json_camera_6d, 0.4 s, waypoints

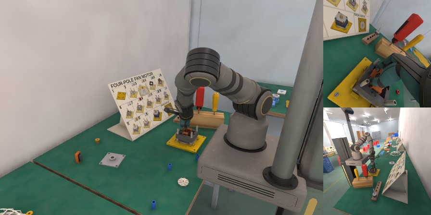R 107 108 1048, -14 88 46, 49 -34 80, 12, tips 14 22 104, 12 56 105, 6 38 53. Base. Camera 577, 1 -92 -40
{"arm": {"position": [0.107, 0.108, 1.048], "rotation": [-0.859, -0.339, 0.385, 0.493, -0.345, 0.799], "gripper": 0.012, "thumb": [0.014, 0.022, 0.104], "index": [0.012, 0.056, 0.105], "middle": [0.006, 0.038, 0.053]}, "base": [0.000, 0.000, 0.000]}

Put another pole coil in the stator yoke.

{"arm": {"position": [0.108, 0.109, 1.048], "rotation": [-0.859, -0.339, 0.385, 0.493, -0.344, 0.799], "gripper": 0.017, "thumb": [0.013, 0.019, 0.104], "index": [0.012, 0.058, 0.105], "middle": [0.006, 0.038, 0.053]}, "base": [0.000, 0.000, 0.000]}
